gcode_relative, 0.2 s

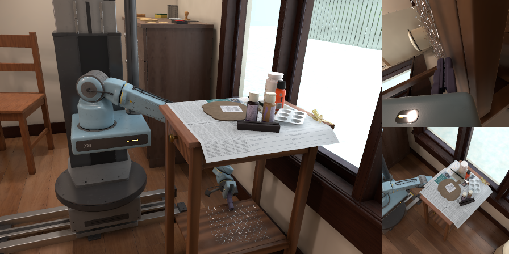R 404 513 16, 89 -18 -42, -41 8 -91, 1. Base. Camera 1359 -32 833, -87 32 -38, 33 94 3

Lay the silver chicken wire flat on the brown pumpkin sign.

G91 G1 X0.3 Y0.0 Z1.2 A0.0 B0.0 C0.0 S0.0
